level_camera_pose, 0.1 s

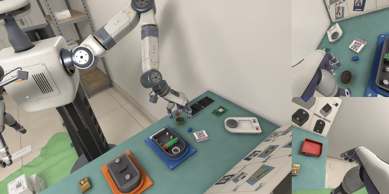R -450 364 348, 0 100 0, 16 0 -99, 96, tips 15 -12 123, 21 106 124, 4 106 125, -13 107 122, -28 104 102. L 54 588 619, 0 100 0, -99 0 16, 43, tips 15 -7 124, 15 -86 126, 7 -44 74, -10 -40 66, -21 -39 60. Base. Camera 631, -10 59 80, 99 17 0
R388591337500600500516500401096t500500500i500500500m500500500r500500500l500500500 L513647405500600500401500516043t500500500i500500500m500500500r500500500l500500500 B500500500

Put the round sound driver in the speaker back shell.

L513649405500600500401500516039t500495500i500504500r500500499
